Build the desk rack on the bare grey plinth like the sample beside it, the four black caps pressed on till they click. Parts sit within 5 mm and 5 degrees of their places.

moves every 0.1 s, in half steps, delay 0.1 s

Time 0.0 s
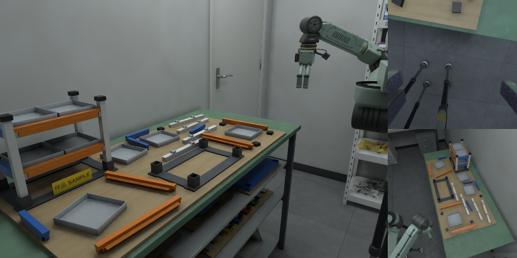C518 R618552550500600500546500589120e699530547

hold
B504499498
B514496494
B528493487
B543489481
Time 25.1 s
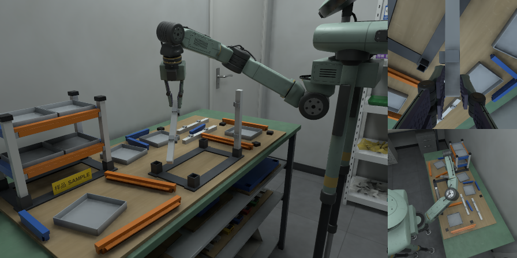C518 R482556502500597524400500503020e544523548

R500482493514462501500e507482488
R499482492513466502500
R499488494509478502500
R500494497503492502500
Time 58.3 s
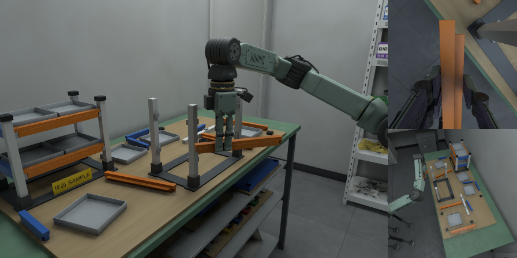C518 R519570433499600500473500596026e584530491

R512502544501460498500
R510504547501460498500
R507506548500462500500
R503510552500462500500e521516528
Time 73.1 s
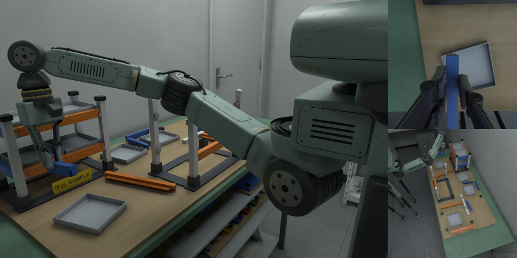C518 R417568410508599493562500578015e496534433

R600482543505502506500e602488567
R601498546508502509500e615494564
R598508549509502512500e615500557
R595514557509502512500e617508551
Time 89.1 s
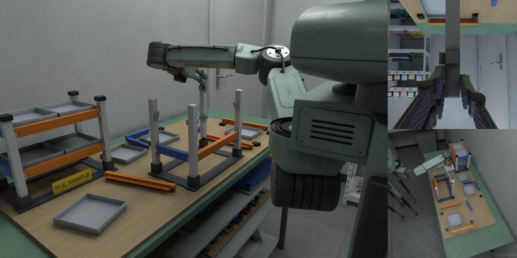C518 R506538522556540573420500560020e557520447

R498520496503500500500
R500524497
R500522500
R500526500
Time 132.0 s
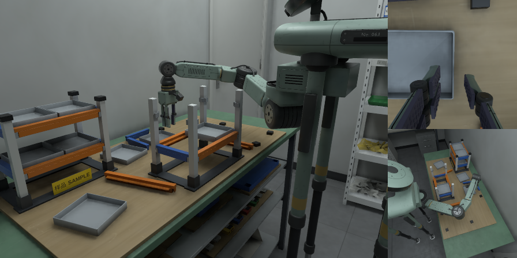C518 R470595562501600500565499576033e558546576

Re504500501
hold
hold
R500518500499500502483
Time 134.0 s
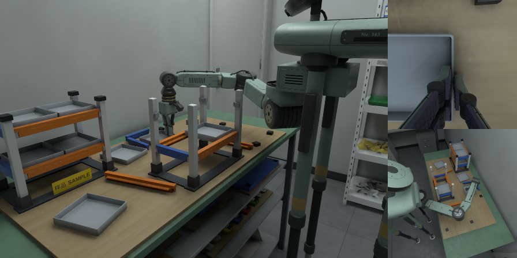C518 R470606563500600500566500575003e559552577

R502444491500492500500e498466493
R504448485500484500500
R506450479500474500500
R509450472500466500500
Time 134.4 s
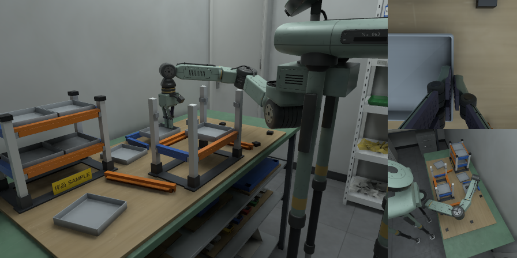C518 R471595561500600500559500580003e559546576

R508450466499462502500
R509448462497462500500
R510448460498462499500e493478492
R510446457500462500500e492476491
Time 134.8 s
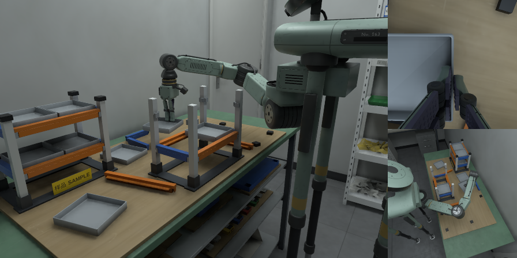C518 R473585554500600500536500593003e559543576

R508444453500460500500e488474489
R506444449498460499500e484476488
R506444442498460499500
R508446436500462500500
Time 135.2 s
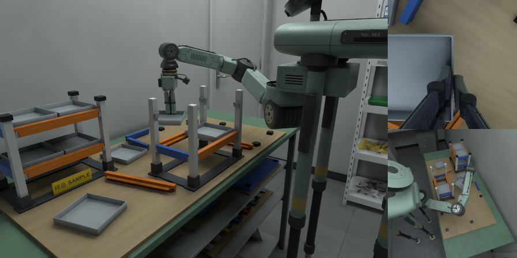C518 R474573544500600500508500600003e557538573

R507450430500462500500
R507456425498462499500
R509470422498462499500e468486483
R510480420498460499500e472488484
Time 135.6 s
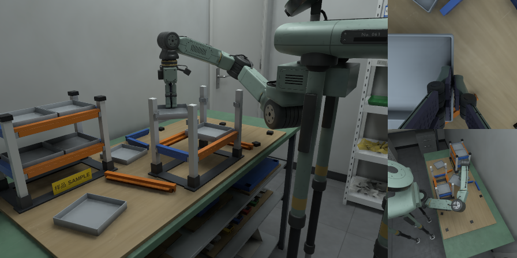C518 R476564529500600500481500598003e551534570

R511490418499460502500
R512500421497462500500
R513510420498462499500
R513516420498460499500
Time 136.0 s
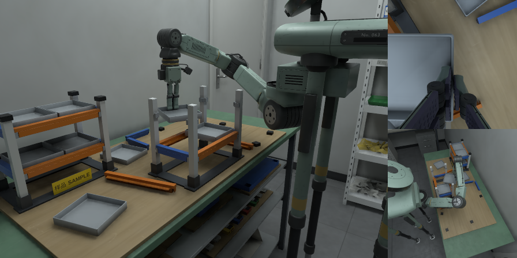C518 R478562513500600500455500589003e545533567

R515520421500462500500e462506484
R516524422498462499500e462504481
R515526426498464499500
R513528432498466499500
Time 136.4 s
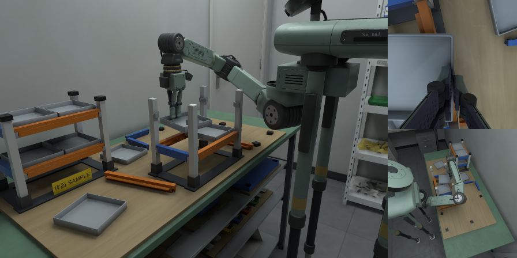C518 R482567496500600501432500573003e536534563

R510524450498474499500
R508520463498482499500
R503512482497490500500
R502504494
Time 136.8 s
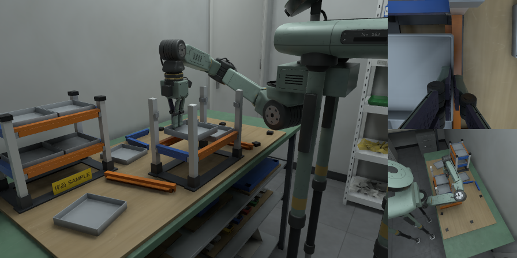C518 R483572487501600501420500560003e530536560

R500498500500500500500
R500498500
R498500499
R496500495498500496500
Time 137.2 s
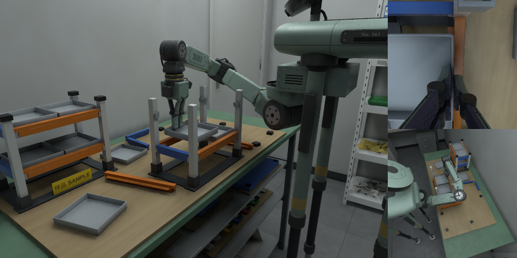C518 R483572486500600501420500560003e529537560

R492502487
R487506480
R486508479498502499500
R486508485
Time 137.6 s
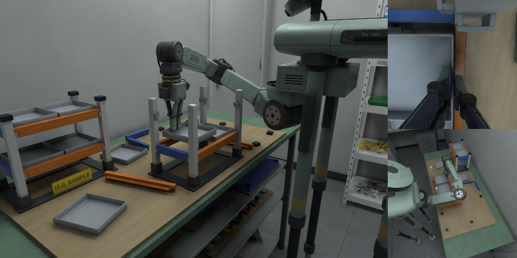C518 R481573483502600500420502560003e525537557

R492508491
R496512495
R500514497
R502514501
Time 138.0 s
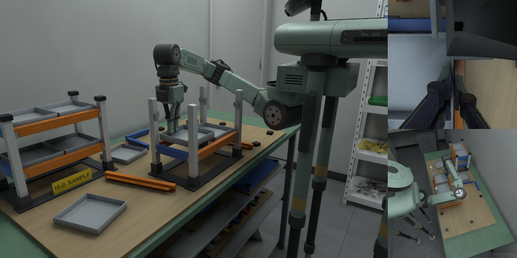C518 R480575482502600499420502561003e524538557

R503514502e506500505
R502514501
R502514501
R500516500
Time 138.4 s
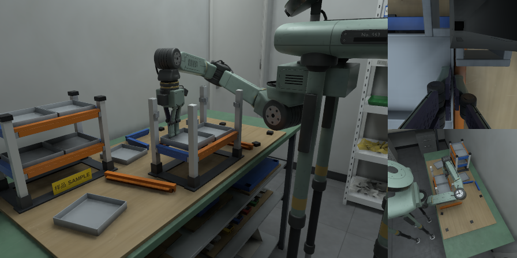C518 R480579482502600499420502561003e525539558

R499514502
R500508500
hold
hold
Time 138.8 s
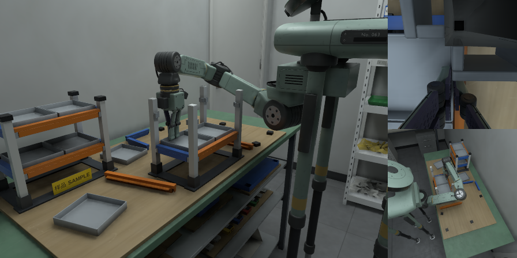C518 R480581482502600499420502561003e525540558

hold
R500502500500500500511
hold
hold
hold
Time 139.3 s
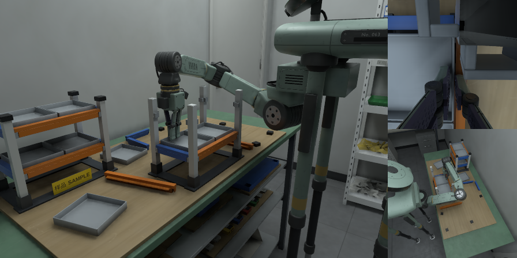C518 R481580482502600499420502560010e525540558

hold
hold
R499492502
R499472502
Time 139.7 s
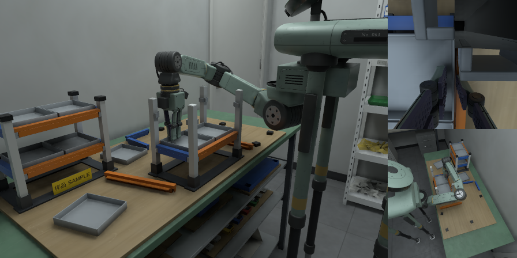C518 R480580482502600499420502560016e525540558

R495456506
R491450518
R477458540500500500529
R462474567e524492515
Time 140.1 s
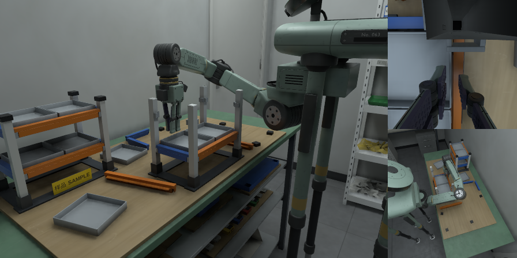C518 R479573484502600499420502560017e525537557

R448486586e537476518
R442496597502500501500e535480516
R441504601e524500515
R442512597e508520513
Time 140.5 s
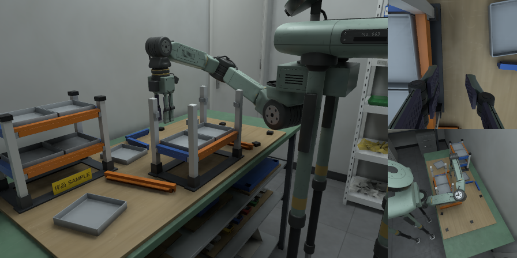C518 R470569500502600499420502561041e531534560

R439518597e502524511
R439524594e498518506
R440532593e499506502
R440538593e497498498
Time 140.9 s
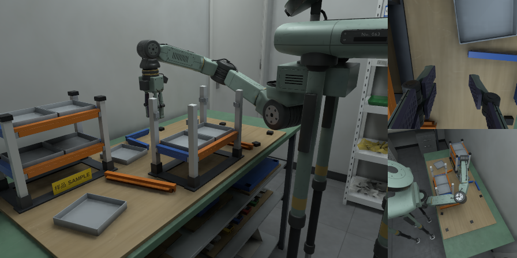C518 R458572519502600499420502560046e532538562

R441544591e494506498
R442546587502500504500e487520498
R445552586e478530496
R445556586e478534493
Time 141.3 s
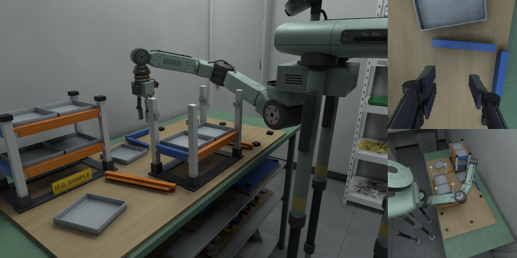C518 R445582541501600499420502561046e529542562

R450558583e473532490
R453558575e471532486
R461552566e474526485
R471542546503500502500e478520489
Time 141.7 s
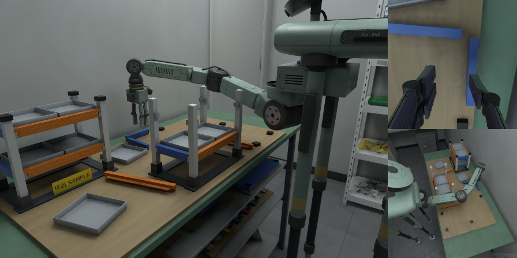C518 R436592555501600499420502561046e524546560

R482526524
R493514510
hold
hold
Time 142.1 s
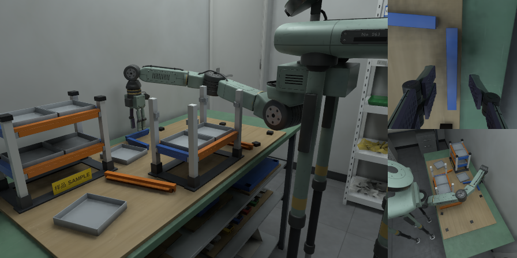C518 R432598562501600500420500561046e521550558

R500512497500500500483
R501526498
R501534498
R501532498
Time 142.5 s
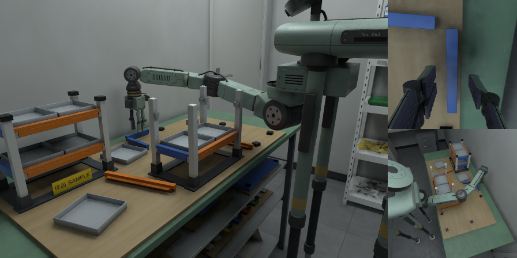C518 R432600562500600500420500560043e521551558

R501526498
R500522500
R500512500
hold
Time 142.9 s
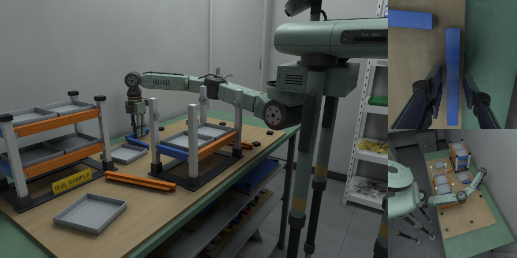C518 R432606562500600500420500561029e522554559

hold
R500500500500500500479
hold
hold
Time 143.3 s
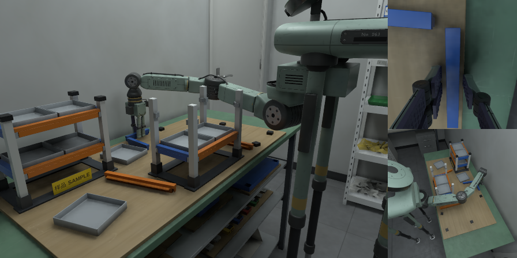C518 R432606562500600500420500561028e522554560

hold
hold
hold
hold
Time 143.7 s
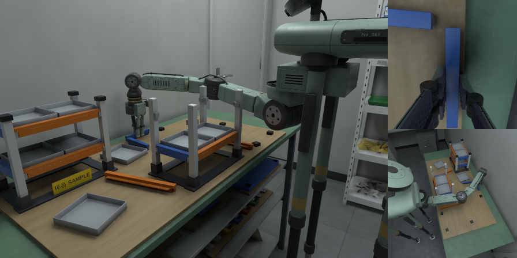C518 R432606562500600500420500561015e522554560

hold
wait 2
R500478500
R501456498
R512442491500506500500
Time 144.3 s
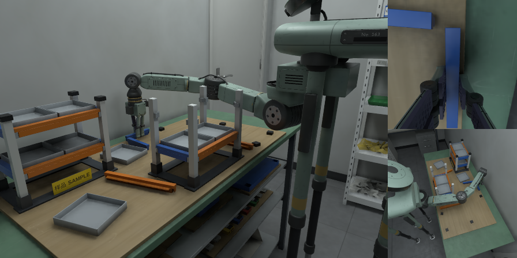C518 R432605562501600500420500561015e522554559

R523438482500514500500e520460507
R543432470500526500500
R556426459500532500500
R564424451498538499500
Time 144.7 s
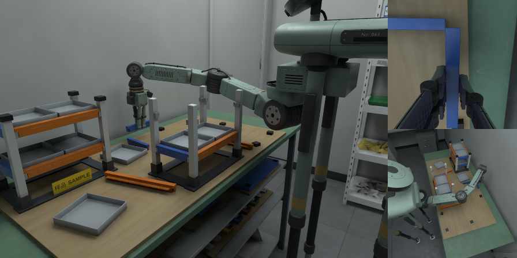C518 R437593558500600501427500568015e526546561

R567422448498540499500e548454516
R566424445498540499500e543450510
R565422444498540499500e544450505
R563422440498540499500e536450499
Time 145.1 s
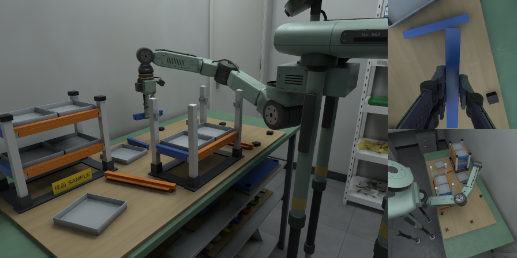C518 R452575546499600501451499587015e539535565

R558426439500538497500e532452494
R558424436500538497500e531448488
R558426436497538498500e531446486
R561426436497538498500e535446484
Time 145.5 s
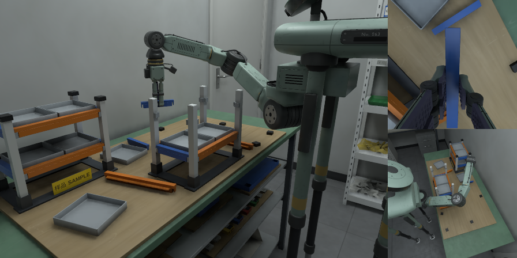C518 R463561535500600501473499596015e544527564

R565428436498538499500e528460489
R572432441498538499500e528476496
R578434446498540499500
R585442457498540499500e544476498
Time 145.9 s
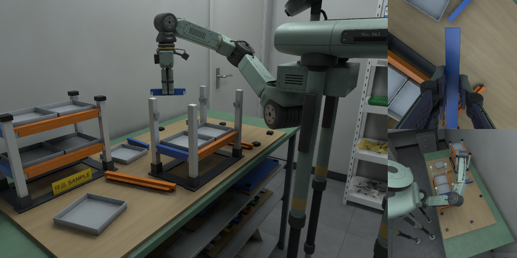C518 R476547523500600500499500600015e551518562

R592448464498540499500e549486504
R599458475498540499500e562486507
R607464481498542499500e580478503
R611474486500540497500e578494509
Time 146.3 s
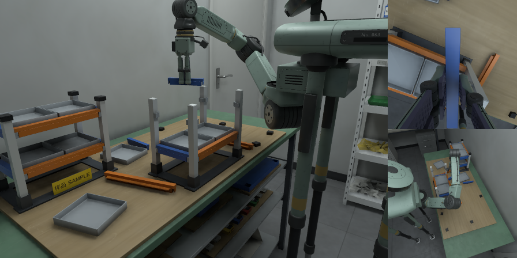C518 R495537515499600500527500596015e562514562

R610484490498538496500e570514517
R601500496497534498500e570520517
R588514499498530499500
R560528500498520499500
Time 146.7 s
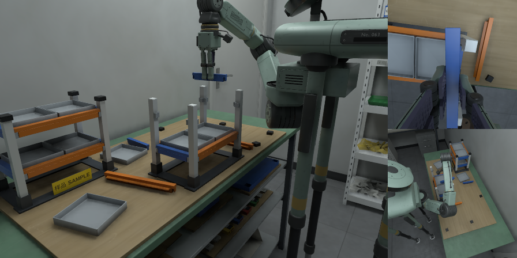C518 R517533513500600500552500585015e578515565

R532532501500510497500
R509522502
R503508500
R501500498
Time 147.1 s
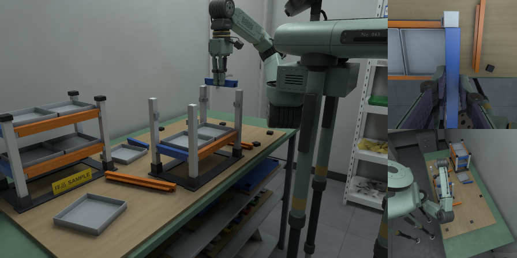C518 R525539513501600500560500580015e586518567

hold
hold
R500506500
R498512499499502502500
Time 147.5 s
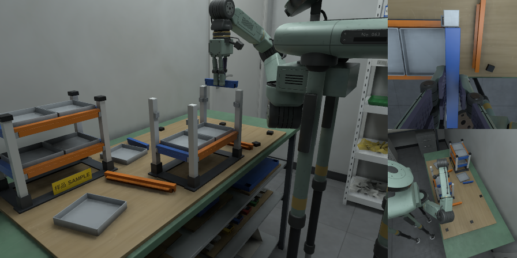C518 R525539513501600500560500580015e586518567

R498516499
R500520500
R500528500
R499536502
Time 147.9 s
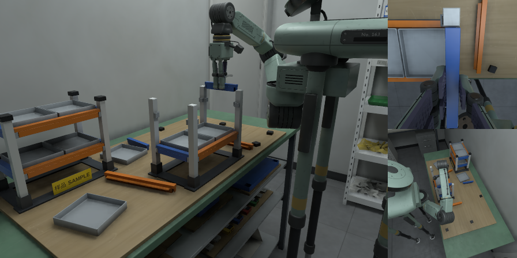C518 R525543513500600499560501580015e586519568

R499538502
R500536500
R501530498
R500520500
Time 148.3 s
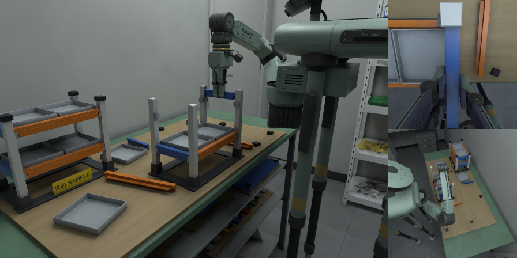C518 R525551513500600499560501580015e587523570

R500516500
R500514500
R500514500
R500514500
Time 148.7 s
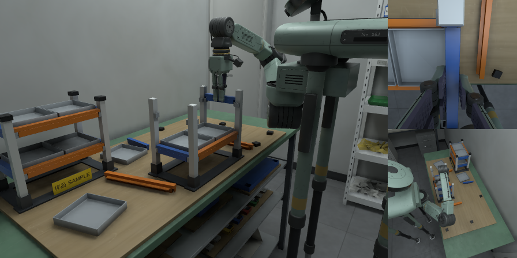C518 R525554513500600499560501580015e587525571

hold
hold
hold
R500502500500500500515
hold
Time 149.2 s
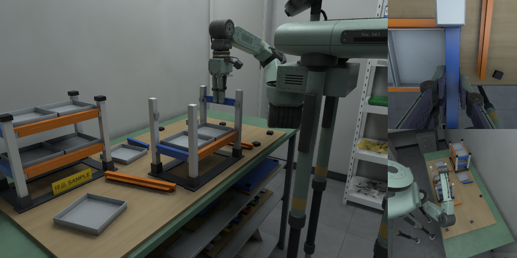C518 R525555513500600499560501580015e587525571

hold
hold
hold
hold
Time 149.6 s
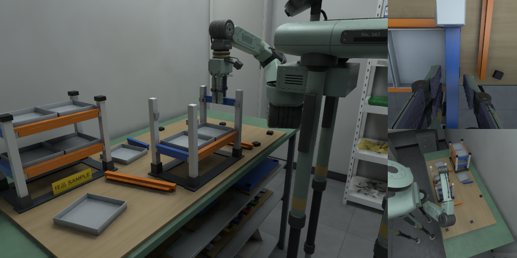C518 R525556513500600499560501580030e587525571

R500488500
R500468500
R497450498
R490444493e489464482
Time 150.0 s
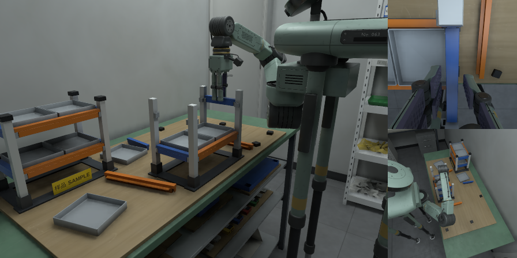C518 R525550513500600499560501580030e587523570

R470454483500500497506
R441468468e429466482
R413488462e391484488
R395506466500502500500e370508493
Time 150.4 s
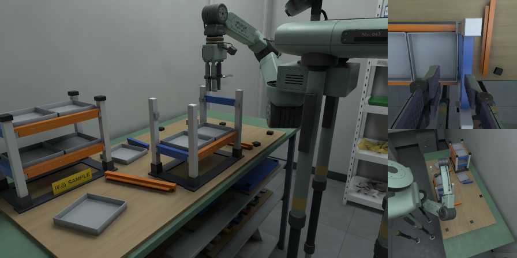C518 R517543508501600499560500580036e580517567

R390524483500504503500e389516491
R388540499502504504500e416514489
R391550515504504508500e442512491
R396558529507502510500
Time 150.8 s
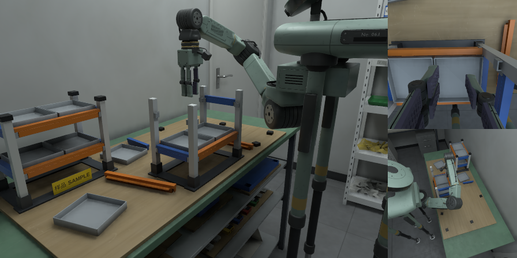C518 R492550506500600501562500578036e554519564

R401562538509502512500
R405564543509502512500
R408566546508504513500e469526502
R408566549508504513500e472526501
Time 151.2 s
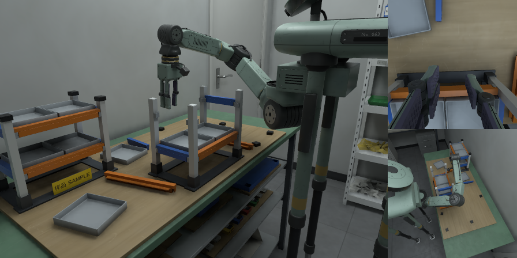C518 R474561513494600505564499577036e547523563

R412568551509502512500e469530502
R414570548509502512500e464536501
R413572549509504512500e464536498
R414574548507504510500e465534496
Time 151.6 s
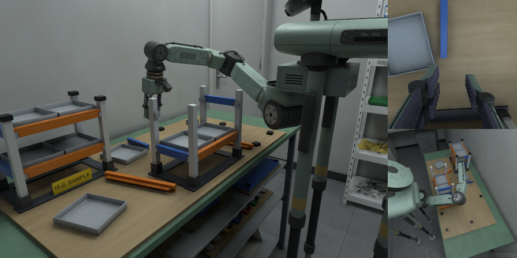C518 R456575523488599511565500576036e540529563

R419574544507502510500
R427578540507502510500
R444574531507502508500
R466560519
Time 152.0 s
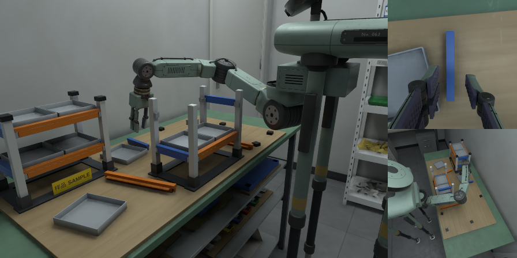C518 R439591532482597517567500574036e531538562

R483540510
R495518504500500503500
hold
hold
